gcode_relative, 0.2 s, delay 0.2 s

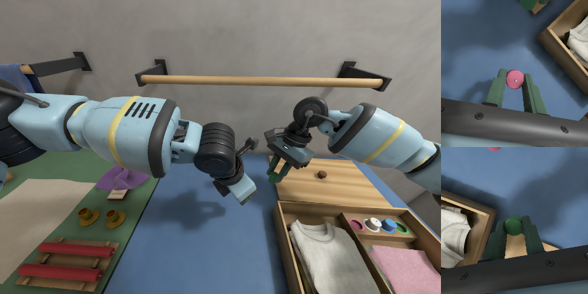R 524 -169 131, -12 23 -97, 87 49 1, 25. L 459 -61 130, 20 -34 -92, -86 -50 -1, 25. Base. Head 0 38. Camera 214 0 482, 79 0 -61, 0 -100 0

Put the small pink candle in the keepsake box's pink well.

T1 G91 G1 X0.0 Y0.0 Z0.0 A0.0 B0.0 C0.0 S21.6
T2 G91 G1 X0.0 Y0.0 Z0.0 A0.0 B0.0 C0.0 S21.5
M100 (base) 4.5 -5.4 -2.6
